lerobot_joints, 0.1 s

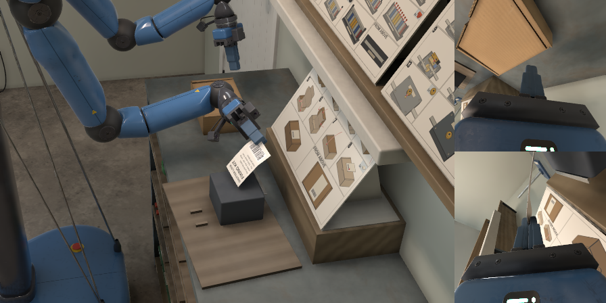R joints -8 14 87 -88 -86 23, 568 -372 183, 22 -98 -2, 55 14 -83, 4. L joints -5 31 89 20 -108 -36, 622 99 128, 15 -34 -93, 77 63 -11, 0. Torso joints 689. Base. Camera 160 -1668 1124, 20 79 -59, 97 -22 3
{"right_j1.pos": -7.9, "right_j2.pos": 14.1, "right_j3.pos": 87.4, "right_j4.pos": -88.1, "right_j5.pos": -85.7, "right_j6.pos": 22.8, "right_grip.pos": 4, "left_j1.pos": -4.7, "left_j2.pos": 30.6, "left_j3.pos": 89.3, "left_j4.pos": 19.9, "left_j5.pos": -108.3, "left_j6.pos": -36.4, "left_grip.pos": 0, "t1.pos": 689.3, "forward.pos": 0.0, "left.pos": 0.0, "turn_left.pos": 0.0}

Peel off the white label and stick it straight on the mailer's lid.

{"right_j1.pos": -9.2, "right_j2.pos": 10.2, "right_j3.pos": 99.5, "right_j4.pos": -77.6, "right_j5.pos": -81.4, "right_j6.pos": 10.5, "right_grip.pos": 0, "left_j1.pos": -4.7, "left_j2.pos": 30.6, "left_j3.pos": 89.3, "left_j4.pos": 19.9, "left_j5.pos": -108.3, "left_j6.pos": -36.3, "left_grip.pos": 0, "t1.pos": 689.4, "forward.pos": 0.2, "left.pos": 0.1, "turn_left.pos": 0.0}
